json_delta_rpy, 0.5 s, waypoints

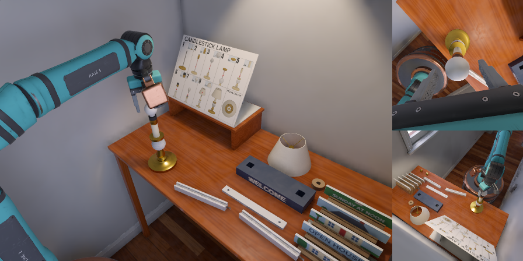R 621 52 291, 0 0 -100, 86 -52 0, 79. Base. Camera 99 -639 816, 58 53 -61, 63 -78 -8

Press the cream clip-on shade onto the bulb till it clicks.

{"arm": {"position": {"x": 25.9, "y": -98.1, "z": 29.4}, "rotation": {"roll": 0.0, "pitch": 0.1, "yaw": -0.5}, "grip": 0.84}, "base": {"forward": 0.1, "left": 0.0, "turn_left": 0.0}}
